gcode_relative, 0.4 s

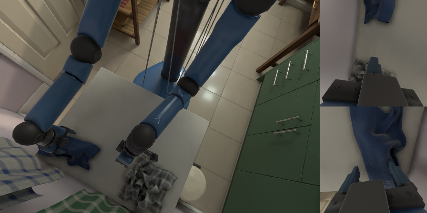R 729 -204 814, 5 2 -100, 99 14 5, 80. L 682 61 875, 49 -21 -85, -86 1 -50, 0. Base. Camera 605 140 1521, -30 -6 -95, -45 89 8

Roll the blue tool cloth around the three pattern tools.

T1 G91 G1 X-0.4 Y0.1 Z-9.6 A-0.5 B0.6 C0.0 S79.7
